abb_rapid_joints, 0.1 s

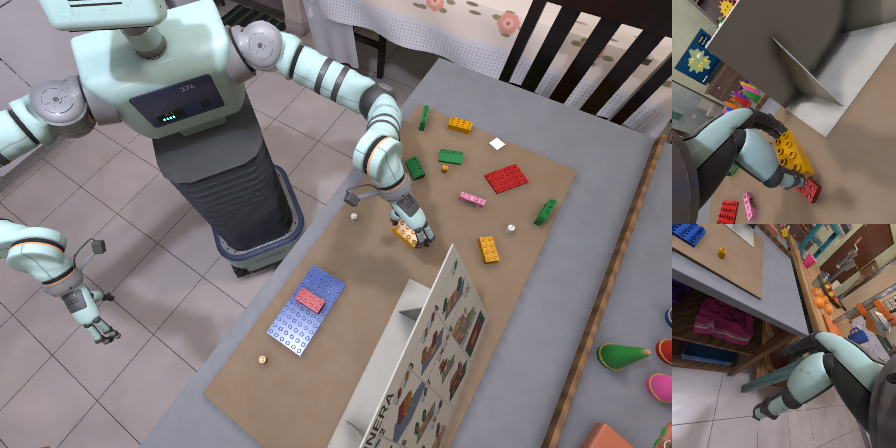R joints 79 89 -67 121 79 -70 82, 543 -290 90, 0 0 -100, 100 0 0, 76, tips 12 -5 104, 17 84 105, 4 84 105. L joints 61 58 -17 93 79 -119 90, 634 366 143, 0 1 -100, -89 -46 -1, 57, tips 7 -6 104, 19 -74 105, 4 -76 105. Torso joints 147. Base. Camera 877 150 819, -43 11 -90, 37 93 -6
T_ROB_R: MoveAbsJ [79.2,88.7,-67.1,120.8,79.4,-69.8,82.1], vmax, fine, tool0;
T_ROB_R: g_MoveTo 76.4;
T_ROB_R: Set_thumb [12.4,-5.1,104.3];
T_ROB_R: Set_index [17.3,83.9,105.3];
T_ROB_R: Set_middle [3.5,84.0,105.1];
T_ROB_L: MoveAbsJ [61.0,58.0,-16.7,93.3,79.0,-119.4,90.1], vmax, fine, tool0;
T_ROB_L: g_MoveTo 56.7;
T_ROB_L: Set_thumb [6.8,-6.1,104.2];
T_ROB_L: Set_index [18.8,-74.4,105.4];
T_ROB_L: Set_middle [3.8,-76.4,105.3];
Set_torso [146.9];
Set_base [0.0,0.0,0.0];

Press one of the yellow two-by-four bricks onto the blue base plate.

T_ROB_R: MoveAbsJ [79.1,88.7,-67.1,120.8,79.3,-69.7,82.1], vmax, fine, tool0;
T_ROB_R: g_MoveTo 76.6;
T_ROB_R: Set_thumb [12.4,-5.3,104.2];
T_ROB_R: Set_index [17.4,84.2,105.3];
T_ROB_R: Set_middle [3.4,84.3,105.1];
T_ROB_L: MoveAbsJ [65.3,52.6,-22.3,93.4,78.1,-124.9,100.0], vmax, fine, tool0;
T_ROB_L: g_MoveTo 41.7;
T_ROB_L: Set_thumb [14.3,-52.3,89.6];
T_ROB_L: Set_index [17.3,-42.1,99.2];
T_ROB_L: Set_middle [3.4,-57.7,102.3];
Set_base [-0.1,0.0,0.0];
